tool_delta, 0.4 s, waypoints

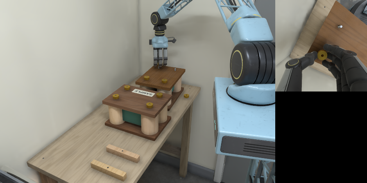R 125 569 1469, 1 100 -3, 2 -3 -100, 24, tips 0 -22 175, 30 16 176, 0 26 179, -30 15 177. Base. Camera 754, -1 47 88, 100 3 0

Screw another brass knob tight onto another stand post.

R503501503500500500485t500506498i500500500m500487497r500500500 B500500500
